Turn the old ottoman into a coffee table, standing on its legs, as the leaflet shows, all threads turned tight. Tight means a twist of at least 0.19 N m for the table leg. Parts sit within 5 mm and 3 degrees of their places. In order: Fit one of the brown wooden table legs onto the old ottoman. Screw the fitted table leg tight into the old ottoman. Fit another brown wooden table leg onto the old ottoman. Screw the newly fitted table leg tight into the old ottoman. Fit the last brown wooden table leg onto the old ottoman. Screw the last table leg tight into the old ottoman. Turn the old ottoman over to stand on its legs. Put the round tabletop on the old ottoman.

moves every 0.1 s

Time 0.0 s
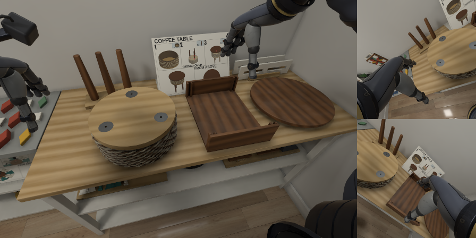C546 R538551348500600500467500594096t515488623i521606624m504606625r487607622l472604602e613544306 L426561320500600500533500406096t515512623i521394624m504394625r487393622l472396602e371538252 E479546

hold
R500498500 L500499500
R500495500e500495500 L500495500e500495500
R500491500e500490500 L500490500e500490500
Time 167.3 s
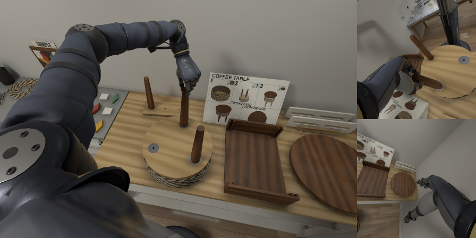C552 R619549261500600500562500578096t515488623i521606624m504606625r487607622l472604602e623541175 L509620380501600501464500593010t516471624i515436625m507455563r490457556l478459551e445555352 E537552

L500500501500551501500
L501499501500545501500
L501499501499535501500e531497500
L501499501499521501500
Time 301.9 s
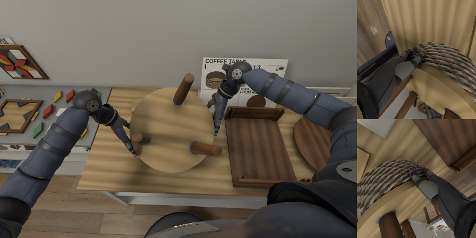C555 R519636350411544491545588483049t570589583i534647592m505659596r474650589l451624581e606587301 L467637337583545534532413537048t570412586i533354594m504343598r476352593l451376582e401610261 E483555

R467478497516499514500t493492514r500498501 L517475510521499495500t491505511i500501502m498503502
R465479502516499514500m497485517r501499501 L515476515521500495500m499502502
R464479505516498514500t494491513i497492509m498485517r502499501 L514477519521501495500i501502502m500502501
R463479510516497514500m499484517r503499500 L513477524521501496500t493507511i502501501m501502501r500520519
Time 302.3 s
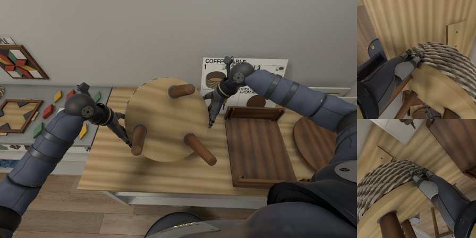C555 R515630356408540502540592507048t569590584i533647593m503658596r474650589l451624581e609586299 L463631343580540545538409513047t567410585i532354594m502342596r474352593l451376582e398610257 E483555

R462479513517496514500i498492509m500484517 L512476526521502496500t494507511m502501500r501520519
R461479516517496514500t496491512r503500500 L511475529522503496500t495508511m503501500r502520520
R460478518517496514500t497490512i499492509m501484517r503500500 L510475532522504497500t496509511i501501500m503501500
R459477520517495514500m501483518 L510475534522504497500t498510511i501500499m503501500r503521521
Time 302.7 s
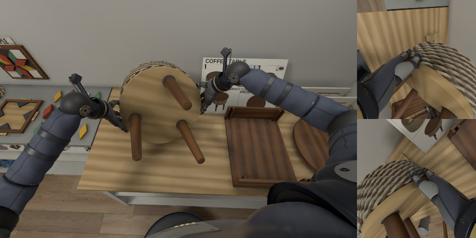C555 R510626367406533510534590528047t567590585i533646593m504659595r477651589l451624581e606589301 L458627354578533553543410493045t564408585i535354594m505341594r473352593l451376582e397609257 E483555

R459477521518495513500t499489512r501499500 L510475535522504497500t500511512i500501500m502501500
R459477521518494513500t500488512i499493509m500482519r500499500 L511475534522504498500t500511511i500501499m501501500r504520520
R459477519518494513500t501487512m501482519r500499500 L512475533523505498500t501511511m501501500r504520520
R459478517519494513500m501482520r500499500 L513476530523506498500t502513512i499500498m501501499r505520520
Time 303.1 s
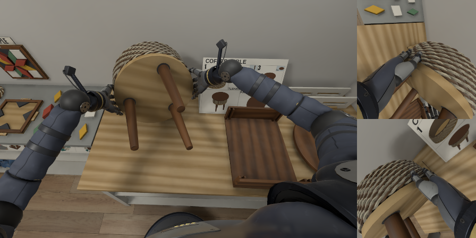C555 R503621383404522517528580553047t566590584i533646593m504658595r477652588l451624581e600593303 L451621370576522562550420467046t564408584i535354594m506340594r474352593l451376582e398609258 E483555

R460480513519493513500i500492509m501481520r500499500 L514477528522506499500t504514512i499499497
R461482509519492512500t503486512m502481520r500499500 L516478524522506500500i499499496m501501499r506520520
R462483506520492511500m502480521r500499500 L518480521523507500500i499498496
R463484500520492511500i501493509r500499500 L519483515523507500500t504515513i499499496m501502501r506521521
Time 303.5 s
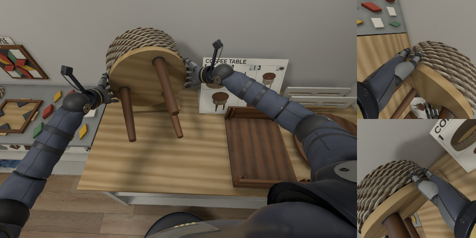C555 R498618393403510521522565573047t566590585i533646594m504658596r477651589l451624581e593599304 L446619380574510566555435448046t565408583i534353590m507341593r475351591l451376582e401611258 E483555

R464486495520492511500t504486512m503481520r499499499 L520485510522507501500t505515513i500499498m500501502r507522522
R465488489520492511500t504486512m503480520 L522485505522508502500t506516513i500501502m499502505
R466488485521491510500i501493508 L524485502523508502500t507517513i500501504m499503505r507523523
R467489480521491509500m503480521r499500499 L526487498523508502500t508518513m499503505r507523523
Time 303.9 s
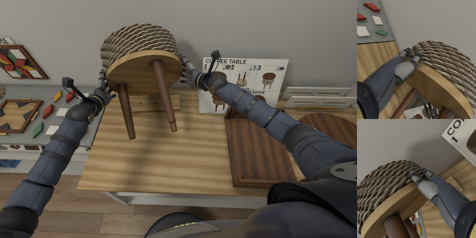C555 R495619396402499522519548586048t567589585i534645594m504658597r477651589l451624581e588606301 L444619382574500567559452435046t565408583i534352590m506341594r475351591l451376582e405615255 E483555

R468489476521491509500t502487511m503480520 L528487495523509503500i500502503m499504505r508523523
R468488471522490508500i501494507r499500498 L529486491523509504500t507517513m499504506r508524523
R467486468522490508500t502487511 L530485488523509504500t505516513i500502503r509524524
R470480468523491508500t502487512i501494507m504480520r499501497 L534483485524510504500t505516513i500502503m499505507r509525524
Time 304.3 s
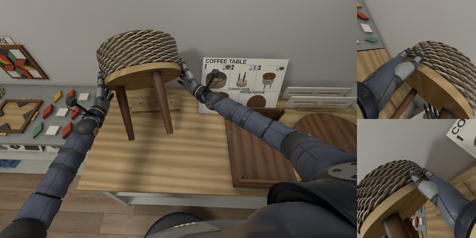C555 R494621391403485520517523596048t567589585i534646594m504658596r477651589l451624581e586610297 L442621377574487566562477425051t571412584i534353591m505340594r475351591l451376582e409621249 E483555

R471481466523490507500i501494507 L534482483524510505500t504516512i500503504m500506508r510525525
R471486462522489505500i501494506m505479521r499500498 L533483481523510506500t503515512m500506509r510525524
R471488460522488505500t502487512r499500499 L534484479523511507500t502515513r510525524
R472489459523488504500t501488512m505479521 L534484477523511508500t503515512i499503504m499507509
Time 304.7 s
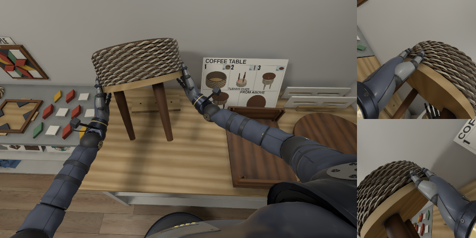C555 R493620382405473516517497599048t568589585i535645594m505658596r477652588l451624581e586612295 L443621368575475562564502423051t573413584i535353592m506340594r476352593l451376582e411624243 E483555

R473491457523488503500i500495506 L535485476523511509500
R475493456523488503500t500488513r498499499 L535487474523511509500t502514512r510525523
R476496455524488502500t499489513m505478522 L536489473523512510500t499511512r511524522
R476500455524489501500t498489513 L535495472522512511500t497510512i498502503m499507509
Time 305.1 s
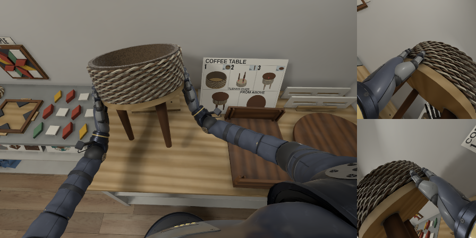C555 R494622370407464507519471594047t569590584i535645594m505658596r477652588l451624581e583615293 L444623357576465555564527428051t573414584i535354593m506341595r476353594l451376582e412626239 E483555

R477504455523489500500t499489512i499496506r498499499 L535499472522512511500m499508510
R477508456523489500500r498499499 L534504472521512512500t496509512i498502503r511523521
R477509458522489499500r498499499 L534505473520511513500t495508512
R477508461520489498500i499496505m505477522r498499499 L533504477518511512500t494508512m499508509r511522520
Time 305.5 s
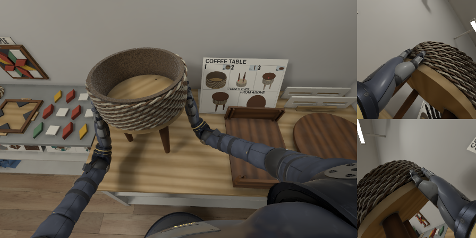C555 R496629357410457498522451584047t569590583i535646594m505658597r477651588l451624581e576620290 L445630344578458546562548438051t573415585i534355594m506342596r477354595l451376582e416627239 E483555

R477504465518489496500r498499499 L532501481515511512500t493507512
R477501471515490495500t498490512i498496505 L531498486512511512500t494509512i499501502m499508509r511521519
R476499476513490494500 L531496491509511512500t494508512m499508508r511520519
R475496482 L530493497i499501501m499507507
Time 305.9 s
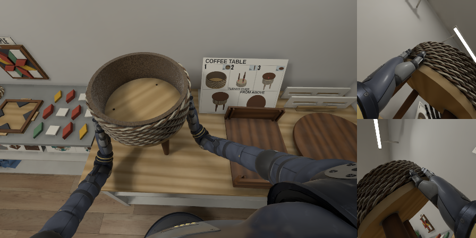C555 R497633351412454492524440577047t569589584i535646594m506657597r477651588l451624581e569622290 L446633337580455540560558445052t574415586i534355594m506343597r477354596l451376582e419627243 E483555

Rt497491512i497496504 L529490501503510510500t493507512m499506506r511519518
Rt496491512r497500499 Lt492506512i499500500m498505506
R475491487i497497504 Lt491505511m498505505r510518518
Rt496491512i497496505m504477522 Lt489503510i500499499m498504504r510518517
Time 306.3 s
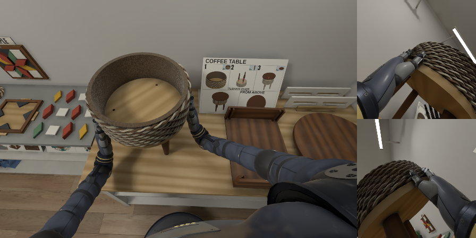C555 R497633350412454491523440577047t569589584i535646593m506658597r476651588l451624581e568622290 L446633337580454539560558445051t573415586i533355595m506342597r477353595l451376582e419627243 E483555

Rt496492512i497496506 Lt488502510m498503503
R474492488t495492512i497497505 Lt488502510i501499498m498503503r511518517
Lt488501510m498503502r511518517
Rt496491512r499499499 Lt488501509m499503502r511518518
